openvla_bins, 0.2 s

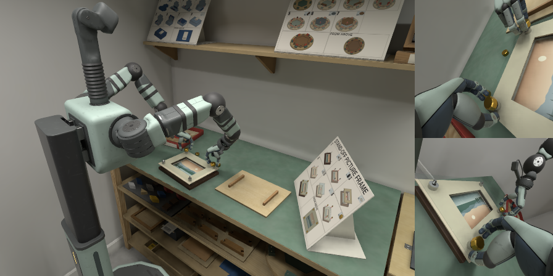R 29 126 1316, 1 90 44, -79 -26 56, 36, tips 12 15 104, 20 64 105, 6 64 105, -8 34 55. L -122 58 1460, 0 90 43, -93 16 -34, 37, tips 13 -15 104, 20 -64 105, 5 -64 105, -9 -34 55. Base. Camera 1617, -1 -90 -43

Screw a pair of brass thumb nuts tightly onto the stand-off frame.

128 127 128 127 61 95 114 128 128 128 128 128 128 128 128 128 128 128 128 128 128 128 129 59 95 116 128 128 128 128 128 128 128 128 128 128 128 128 128 128 128
